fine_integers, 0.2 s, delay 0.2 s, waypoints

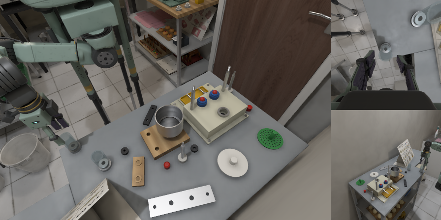R 533 -266 117, 0 0 -100, 98 -19 0, 57. Base. Camera 990 -92 609, -56 27 -78, 50 86 -6
53305,-26576,11679,-24250,-19908,-5,5698,0,0,0

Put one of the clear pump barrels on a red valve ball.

53281,-26598,9659,-24429,-19775,-45,5697,1,1,0
